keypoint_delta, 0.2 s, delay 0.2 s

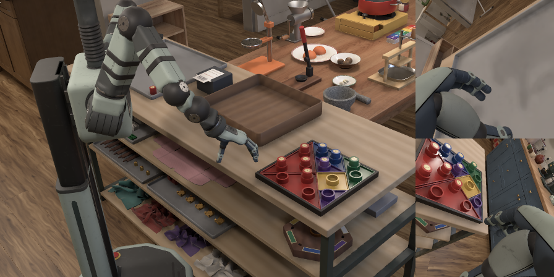R 9 834 1220, 0 100 0, 99 0 11, 81, tips 13 -10 103, 18 89 104, 3 90 105, -11 90 102. L -332 980 2370, 1 100 -1, -22 -1 -98, 49, tips 12 -9 105, 20 -71 105, 5 -70 105, -8 -34 56. Base. Camera 1039, -5 53 85, 100 9 0

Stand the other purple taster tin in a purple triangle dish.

R501500503500500498500500498t500500500r500500500 L501501502499501496501501505t500500500i500500500m500500500r500500500 B450580500
